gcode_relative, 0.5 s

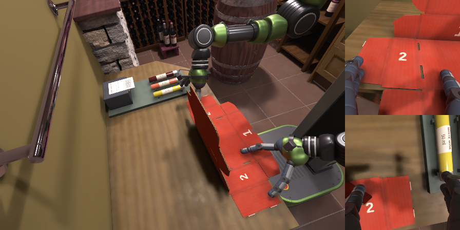R 598 -219 877, 27 -13 -95, -3 -99 13, 126, tips 0 -75 146, 12 74 147, -12 74 147. L 495 135 839, 85 5 -52, 2 -100 -6, 126, tips 0 75 145, 12 -74 147, -12 -74 146. Base. Camera 750 266 1410, -8 -61 -78, -95 28 -12

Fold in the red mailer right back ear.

T1 G91 G1 X0.4 Y53.4 Z-10.7 A0.8 B-1.0 C0.4 S126.1
T2 G91 G1 X0.0 Y0.0 Z0.0 A0.0 B0.0 C0.0 S117.1
T2 M100 (thumb) 0.0 -0.2 1.1
T2 M100 (middle) 0.0 1.0 0.1
